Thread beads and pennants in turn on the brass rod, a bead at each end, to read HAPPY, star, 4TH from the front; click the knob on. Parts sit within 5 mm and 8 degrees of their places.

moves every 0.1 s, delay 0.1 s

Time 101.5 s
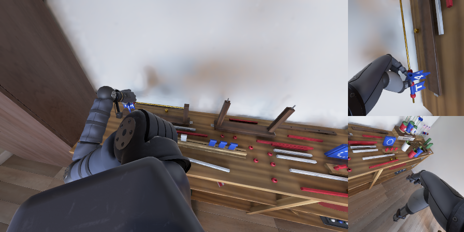C546 R623578220500600500594500534096t515488623i521606624m504606625r487607622l472604602e594568141 L424617392454575549420489441003t515465624i516439626m506456566r490458558l478459553e420606284 E570546

L450502527503472498500e507505529
L456506528503473498500
L464509528503476498500
L471511527503479498500
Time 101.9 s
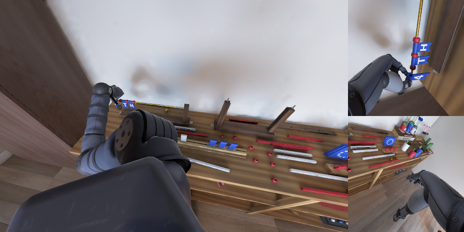C546 R623578220500600500594500534096t515488623i521606624m504606625r487607622l472604602e595568141 L398619404439575526456495410003t515465624i516439626m506456566r490458558l478459553e424608299 E570546

L479512523503483498500
L486513520502487499500
L492513516501492499500
L497512512501495499500
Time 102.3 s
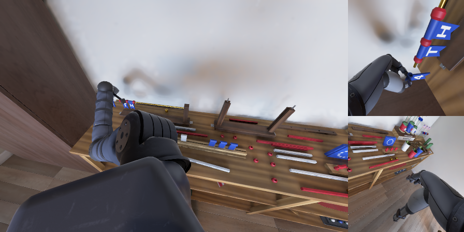C546 R623578220500600500594500534096t515488623i521606624m504606625r487607622l472604602e595568140 L389624413437577513479499402003t515465624i516439626m506456566r490458558l478459553e428608310 E570546

L500508507
hold
hold
hold
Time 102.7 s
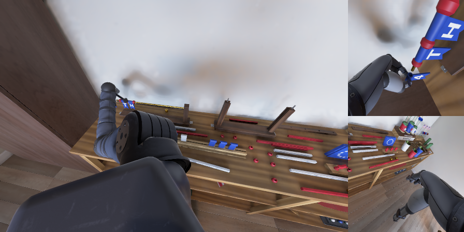C546 R623578220500600500594500534096t515488623i521606624m504606625r487607622l472604602e595568141 L389627415437577512482500402003t515465624i516439626m506456566r490458558l478459553e429609311 E570546

L505499498500500501500
L510498497
L512498497
L511499498
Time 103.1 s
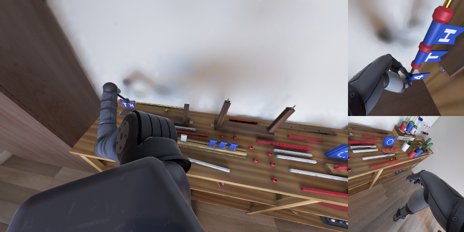C546 R623578220500600500594500534096t515488623i521606624m504606625r487607622l472604602e595568141 L391627414436576512482500402003t515465624i516439626m506456566r490458558l478459553e430609310 E570546

L510500499
L511500498
L515500497
L520500496
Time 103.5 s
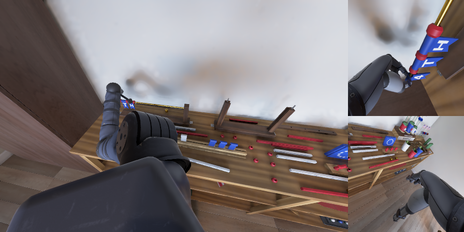C546 R623578220500600500594500534096t515488623i521606624m504606625r487607622l472604602e595568141 L398627413436576512482500402003t515465624i516439626m506456566r490458558l478459553e432612309 E570546

L524500496
L525500495
L520500496
L513500498
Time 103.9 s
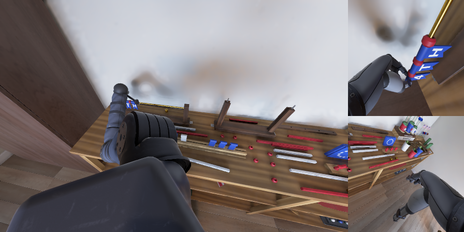C546 R623578220500600500594500534096t515488623i521606624m504606625r487607622l472604602e594568141 L407626411436576512482500402003t515465624i516439626m506456566r490458558l478459553e434615308 E570546

L506500499
hold
hold
L500499500t501495499i501506498
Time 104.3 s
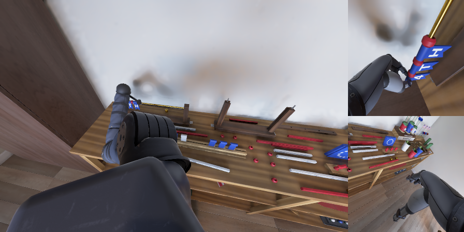C546 R623578220500600500594500534096t515488623i521606624m504606625r487607622l472604602e595568141 L409627411436576512482500402003t515465624i516439626m506456566r490458558l478459553e435616308 E570546

Lt500498500i500502500
L500498500t500501500i500499500
L501497499t500502500i500497500
L506493497500501499500t500503500i500497500
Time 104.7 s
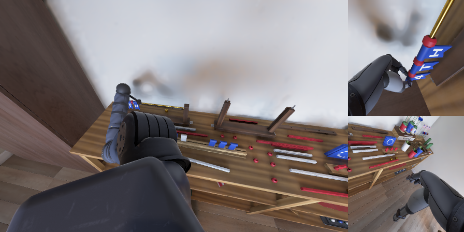C546 R623578220500600500594500534096t515488623i521606624m504606625r487607622l472604602e595568141 L409626411436576512482500402005t515467625i516438626m506456566r490458558l478459553e435615308 E570546

L511488495499502498500t500505500i500495500
L519485492498503497500t500511500i499490500m500500502r500502503l501502502
L528485489497505496500i499492500m500499504l500501504
L537486484496507495500m500500504r501502504
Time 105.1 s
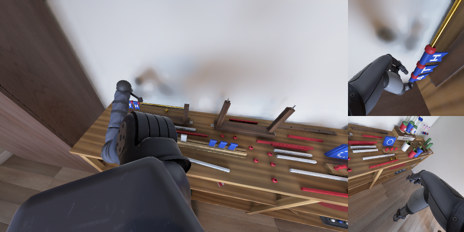C546 R623578220500600500594500534096t515488623i521606624m504606625r487607622l472604602e595568141 L418620407440579513476498403019t515476625i515429626m506456568r490460560l479461555e435615308 E570546

L544488481495508494500i500499500r500500502l500500503
L551492478494509493500m500500502r500500502
L555497477493510492500m500500502r500500502l500500502
L558501476492510492500m500500502r500500502
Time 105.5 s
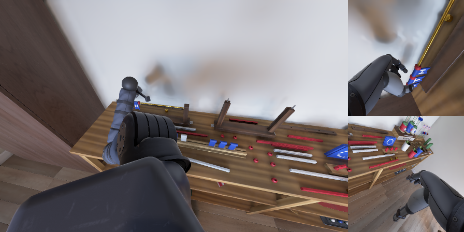C546 R623578220500600500594500534096t515488623i521606624m504606625r487607622l472604602e595568141 L440617398450586514463493407022t515478625i515427626m506456571r490460563l478460558e437617307 E570546

L558504475492510493500m500500502r500500502l501500501
L558506475492511493500m500500502
L558507475492511493500m500500502r500499502l501501501
L559507475492511493500
